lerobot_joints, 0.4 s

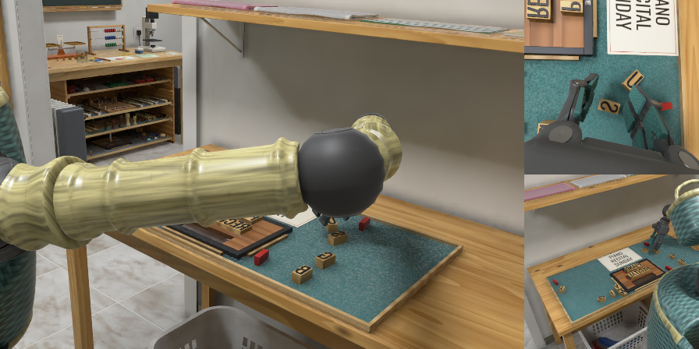R joints 117 58 59 97 -58 -65 -52, 778 -324 84, 7 40 -91, 98 -19 -1, 52. Torso joints 502. Camera -206 -1054 601, 67 66 -34, 71 -70 4
{"j1.pos": 116.8, "j2.pos": 58.3, "j3.pos": 58.5, "j4.pos": 96.6, "j5.pos": -57.8, "j6.pos": -64.9, "j7.pos": -51.5, "grip.pos": 46, "t1.pos": 502.2}

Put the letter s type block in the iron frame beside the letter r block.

{"j1.pos": 116.5, "j2.pos": 58.7, "j3.pos": 58.5, "j4.pos": 95.7, "j5.pos": -57.6, "j6.pos": -64.5, "j7.pos": -52.1, "grip.pos": 46, "t1.pos": 501.9}
